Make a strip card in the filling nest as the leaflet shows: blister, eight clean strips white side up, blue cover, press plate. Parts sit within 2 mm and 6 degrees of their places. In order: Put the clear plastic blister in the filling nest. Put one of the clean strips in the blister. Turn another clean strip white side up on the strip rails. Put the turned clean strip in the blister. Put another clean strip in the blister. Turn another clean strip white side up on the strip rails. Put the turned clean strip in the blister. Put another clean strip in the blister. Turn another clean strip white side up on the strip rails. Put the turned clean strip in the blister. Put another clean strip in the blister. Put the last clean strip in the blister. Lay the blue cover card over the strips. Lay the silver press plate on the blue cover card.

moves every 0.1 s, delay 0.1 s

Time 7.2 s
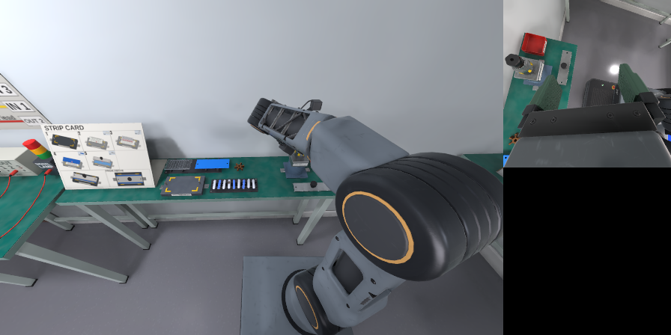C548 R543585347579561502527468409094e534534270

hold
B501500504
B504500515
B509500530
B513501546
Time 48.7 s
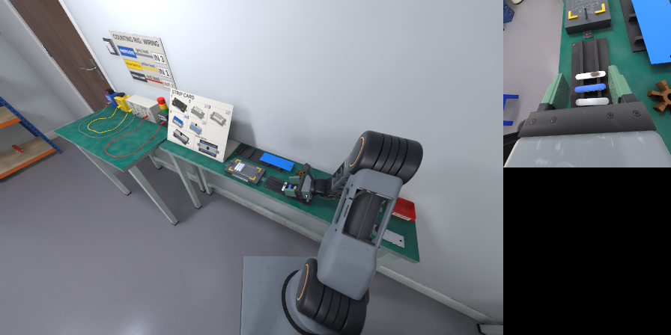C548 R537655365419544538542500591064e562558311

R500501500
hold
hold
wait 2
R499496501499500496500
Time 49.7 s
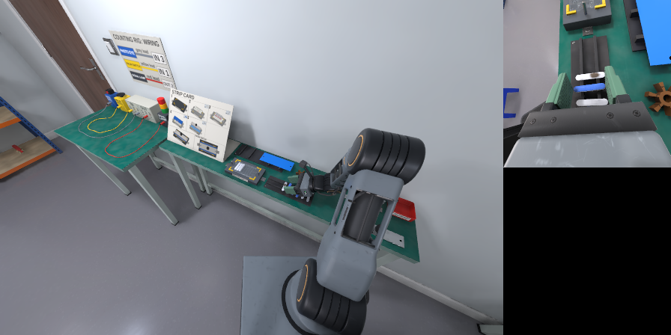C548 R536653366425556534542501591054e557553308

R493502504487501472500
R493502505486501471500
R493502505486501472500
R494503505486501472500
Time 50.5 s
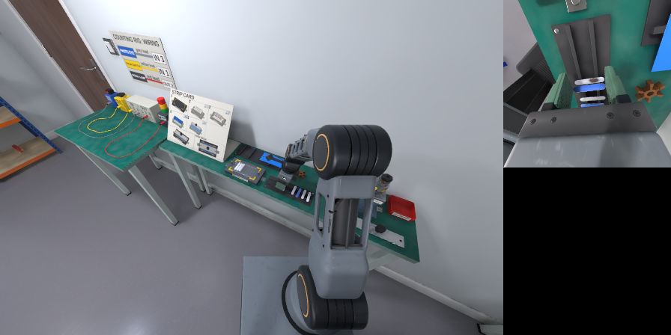C548 R530655369491600503545501589054e537548306

R498505502490501478500
R499508501493501486500
R498511501496500493500
R498508501
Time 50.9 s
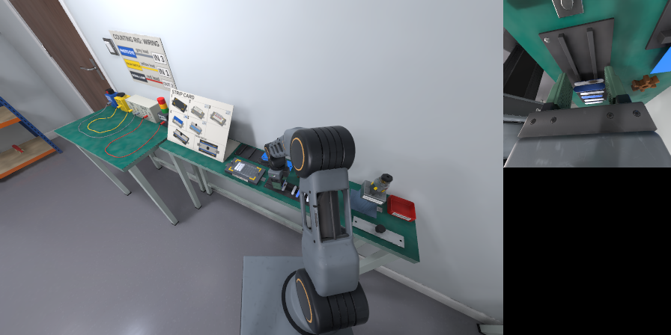C548 R529658370522597488546500589054e529554312

R497505502500500499500
hold
R499501500500500500507
hold
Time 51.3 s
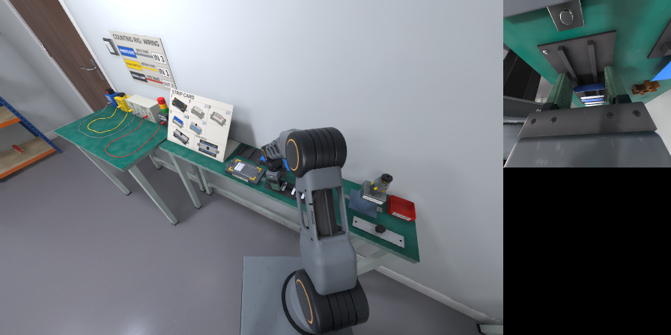C548 R528660370525596487546500589054e528556315

hold
hold
R500499500500500501500
R500498500502500504500
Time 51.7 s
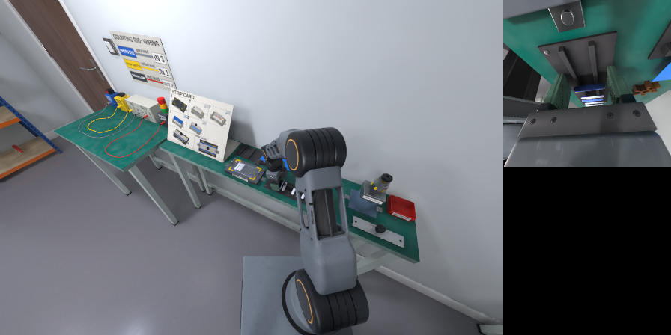C548 R528660370525596487546500589061e528556315

R500496500505500508500
R501493499508500515500
R501492499511500521500
R502491499513500524500
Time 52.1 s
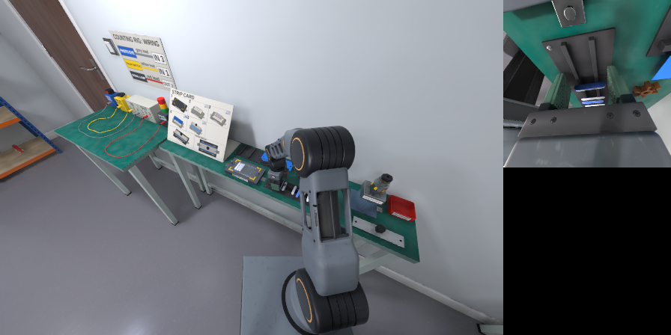C548 R528659370513599493546500589061e531553311

R503492499513501525483
R504493498513501526500
R504495498514500527500
R504497498514500526500
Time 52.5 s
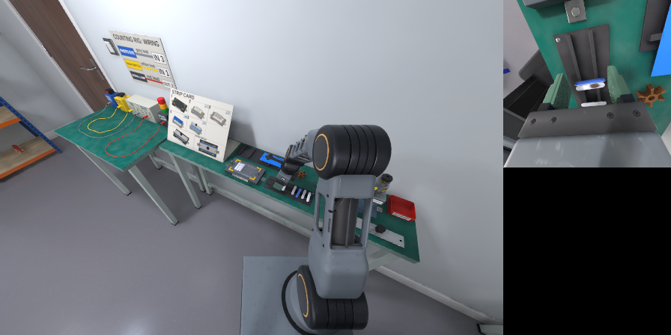C548 R529655370473595514547501588061e541547304

R504498498513500525500
R503499499512500522500
R501499500510500518500
R497499502507500512500
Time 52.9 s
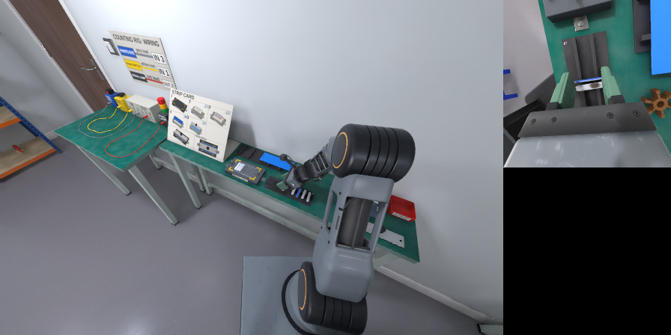C548 R530654369443577530547500588044e549549305

R494499503504500507500
R492499504503500505500
R492500504502500505520
R495500503
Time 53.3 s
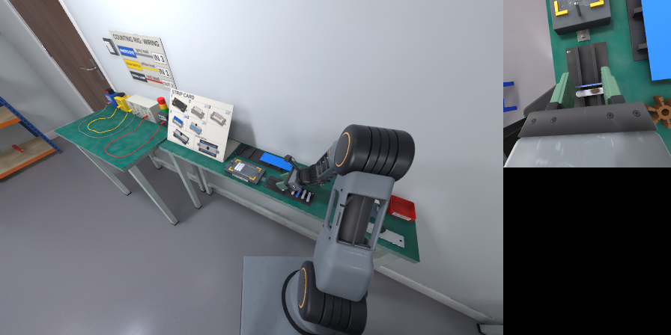C548 R528654370436569534547500588044e549550307

R498500501
hold
hold
hold
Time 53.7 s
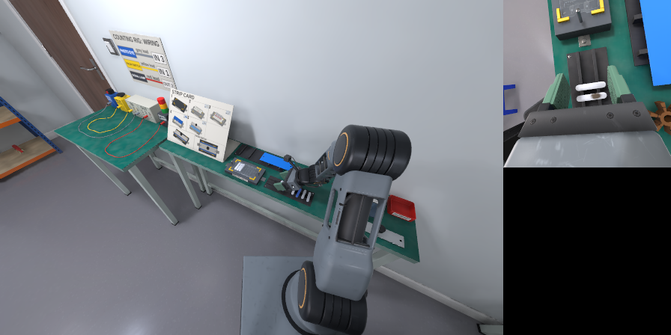C548 R527654371434567534547500588065e549551308

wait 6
R500504501501499500500
R499507502501498500488
R499506502
R500503500
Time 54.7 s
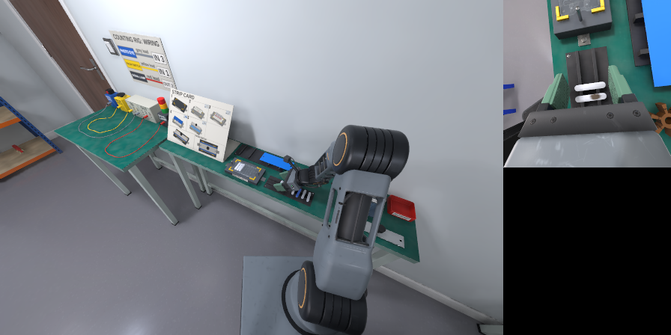C548 R527655371434567534545500589064e550552309

hold
hold
hold
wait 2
R497492502
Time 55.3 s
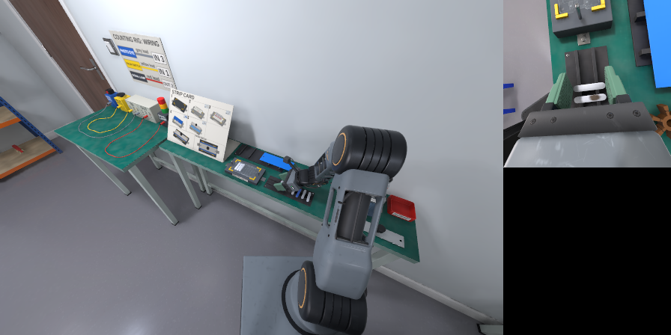C548 R527656371434567534545500589054e550552309

R492483504
R482476510
R472474515
R461481520
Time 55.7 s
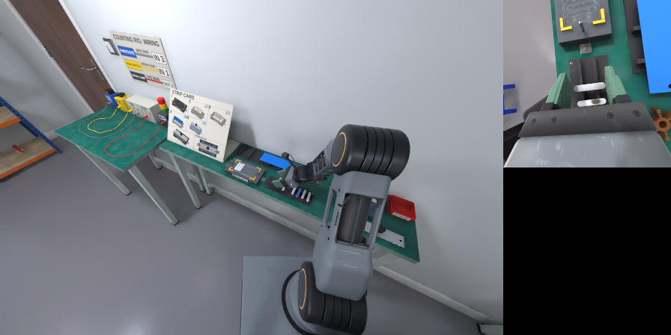C548 R523650373434567534545500589054e547549307

R455490524
R452498526
R452500525500501501500
R453501524
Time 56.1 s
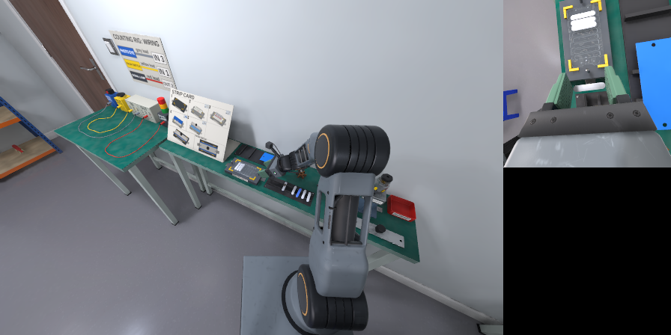C548 R505645382434567533545500589054e539550308

R456503523
R463509520
R470514516
R481517510
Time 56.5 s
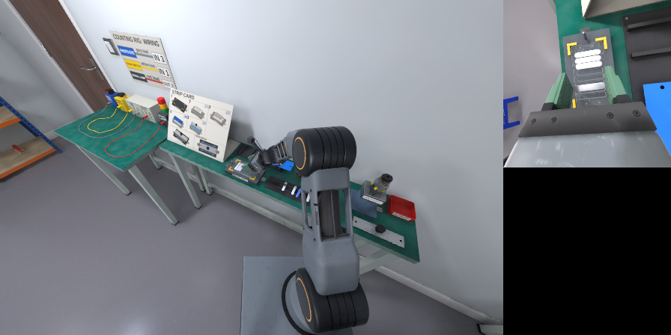C548 R487646391433567533545501589054e530555314

R490515506
R497509502
R499503501
hold
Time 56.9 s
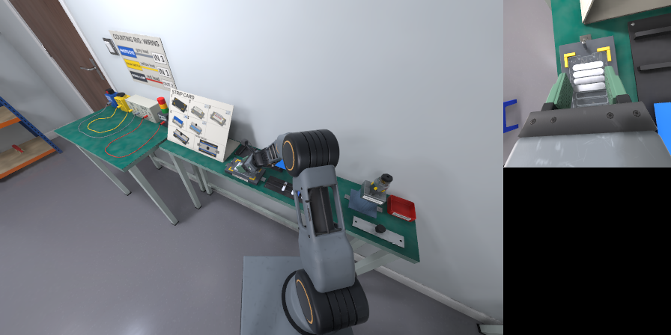C548 R481652394433566534545500589054e527560318

hold
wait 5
R501499500
R502498500500501499500
R501499500
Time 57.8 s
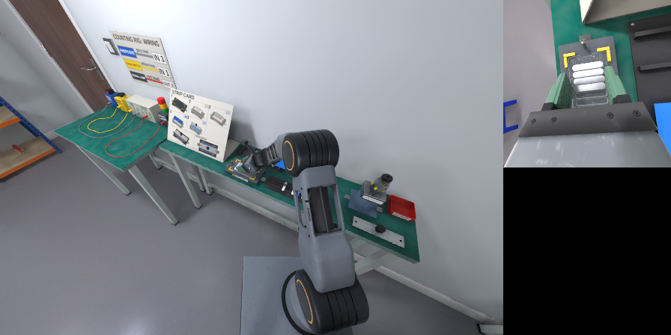C548 R481652394433566534546500589054e527560318

R499501500500500500500
R499502500
hold
hold
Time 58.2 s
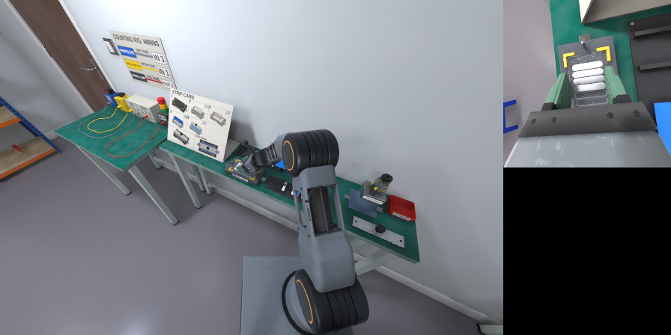C548 R481652394434567534546500589054e527560318

hold
hold
hold
hold
R500500500500500500510
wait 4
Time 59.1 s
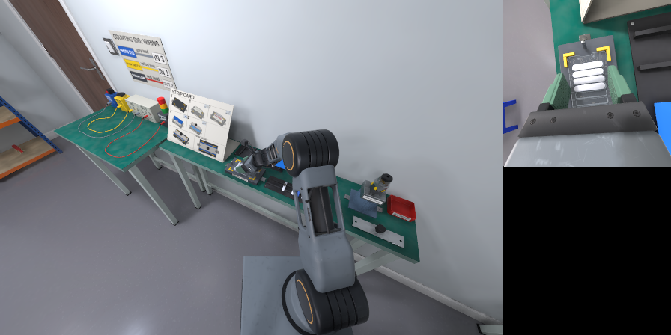C548 R481652394434567534546500589064e527560318

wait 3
R504493498
R511486495
R524483488
R535487481
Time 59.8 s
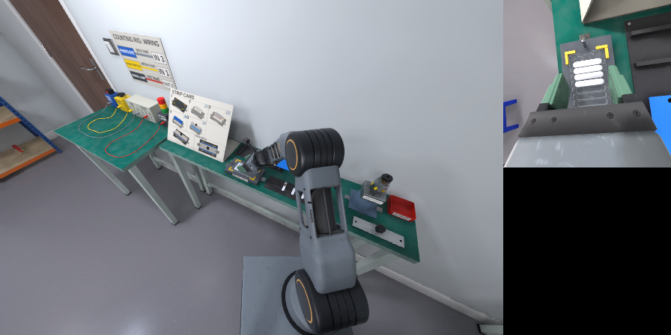C548 R484649393434567534546500589064e528558316

R544493477500501500500
R547497475
R548500474
R549501474
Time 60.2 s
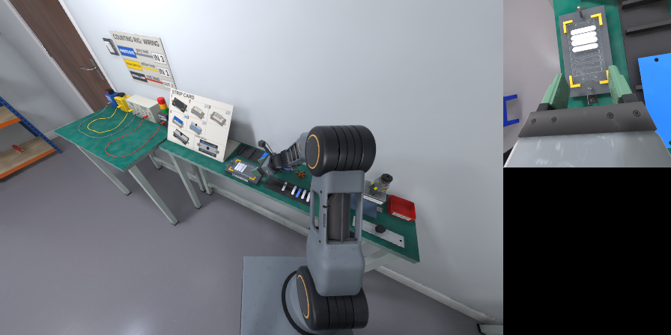C548 R503646383434566535547500588064e536551309

R549501474499500499500
R548501474
R547502475
R544505477
